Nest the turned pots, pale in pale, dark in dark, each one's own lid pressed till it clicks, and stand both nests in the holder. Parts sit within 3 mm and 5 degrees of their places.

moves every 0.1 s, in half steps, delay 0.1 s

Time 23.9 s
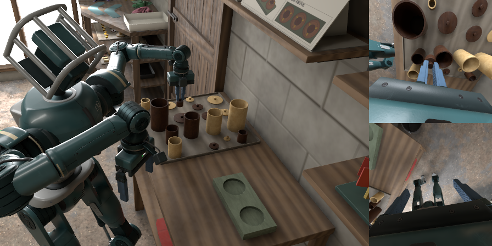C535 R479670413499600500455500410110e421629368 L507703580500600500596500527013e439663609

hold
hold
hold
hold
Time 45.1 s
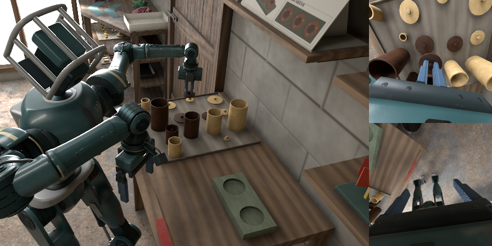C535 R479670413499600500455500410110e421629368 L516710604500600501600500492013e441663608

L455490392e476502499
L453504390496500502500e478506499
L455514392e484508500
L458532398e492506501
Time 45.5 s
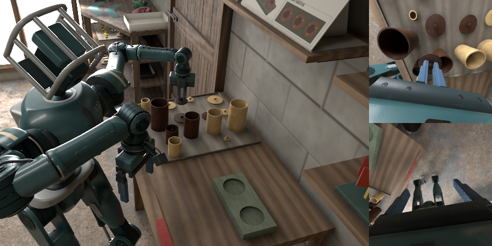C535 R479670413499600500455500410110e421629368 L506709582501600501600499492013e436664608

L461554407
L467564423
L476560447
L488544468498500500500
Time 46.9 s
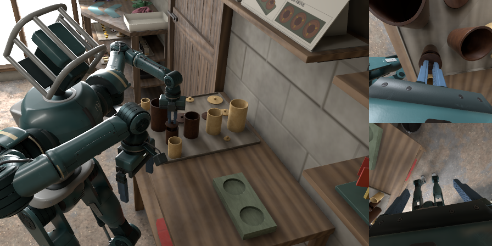C535 R479670413499600500455500410110e421629368 L499727565500600500600500492013e438662608

L502526502e504504500
L500522500e504502500
L500518500e506502499
L500518500
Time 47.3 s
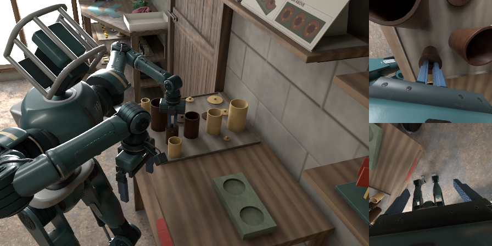C535 R479670413499600500455500410110e421629368 L499731565500600500600500492013e439663608

L500520500
L500520502
hold
hold
L500500502
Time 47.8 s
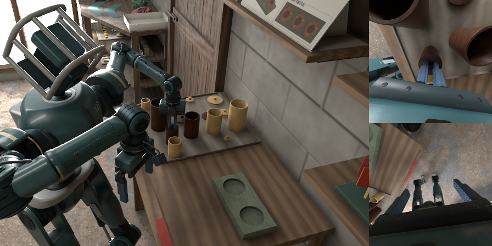C535 R479670412499600500455500410110e421629368 L499732565500600500600500492013e439663608

L502478502
L505438505
L509404505e500504498
L515390510e506510501
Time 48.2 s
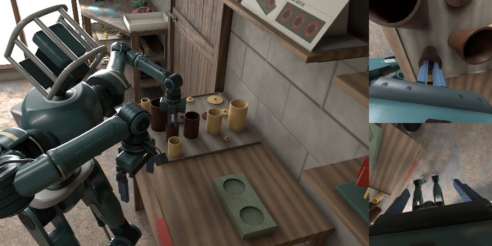C535 R479670413499600500455500410110e421629368 L500724566500600500600500492013e438663608

Re500498500 L520390515e522506501
L532398522e532490500
L543412529e534464498
L563442544e545464495
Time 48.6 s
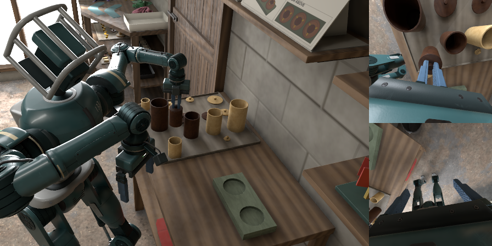C535 R479670413499600500455500410110e421629368 L505702569500600500600500492013e443661608

L578470554e553478494
L571494549e547496496
L552508537
L530512520502500498500
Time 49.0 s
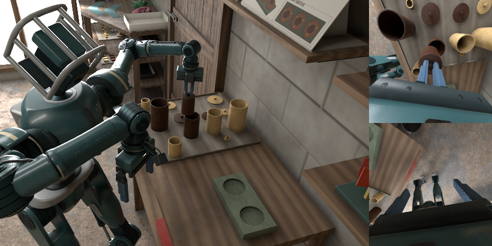C535 R479669413499600500455500410110e421629368 L519697579499600499600501492013e452659607

L515510510
hold
hold
hold
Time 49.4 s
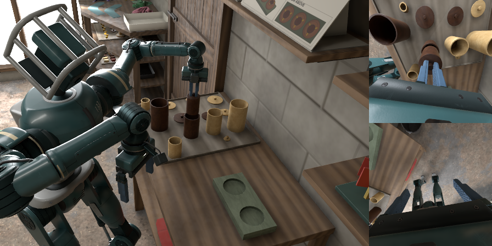C535 R479670413499600500455500410110e421629368 L522698581500600500600500492013e453659607

hold
hold
L498510500
L498522498498500500500
L498528500
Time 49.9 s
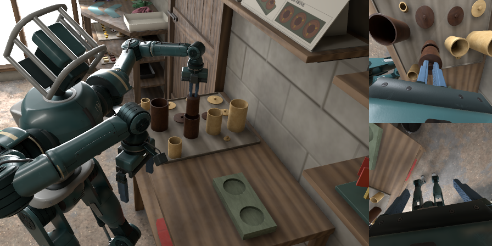C535 R479670413499600500455500410110e421629368 L522700581500600500600500492013e452659607

L500530500
L500536500
L500546500
L500564500
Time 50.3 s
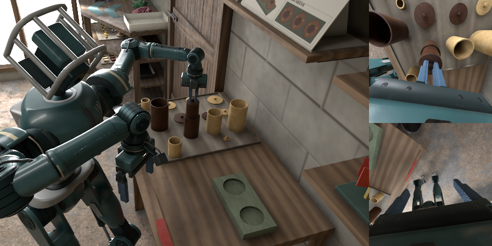C535 R479670413499600500455500410110e421629368 L522708581500600499600500492013e451658607

L500578500
L500580500e504508500
L500572500
L502554498
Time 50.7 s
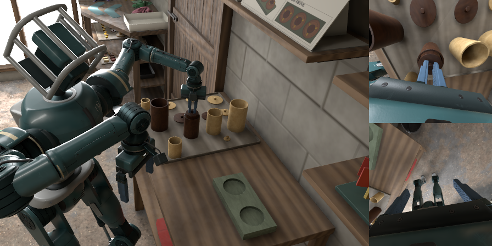C535 R479670413499600500455500410110e421629368 L522724580500600499600500492013e452659607

L500538500
L500522500
L498512500500500500510
L500504500500500500507
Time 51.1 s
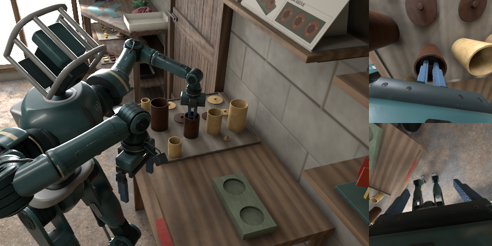C535 R479670413499600500455500410110e421629368 L522730580500600499600500492018e453659607

hold
hold
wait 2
L500482500
L500460500502500500500
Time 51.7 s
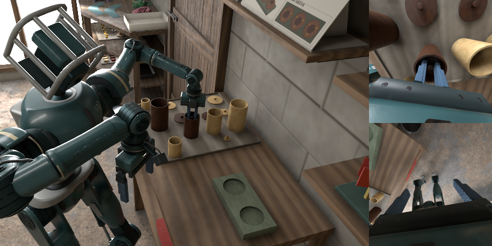C535 R479670413499600500455500410110e421629368 L522730580500600499600500492020e453659607

L502430502
L507414511
L522430537
L539460563500500500504
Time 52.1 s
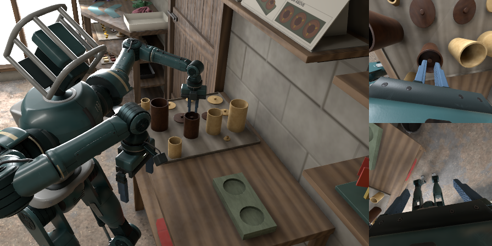C535 R479670413499600500455500410110e421629368 L523715582500600500600500492020e452658607

L552486583e533512496
L557500594
L555520591502500500500
L552540587
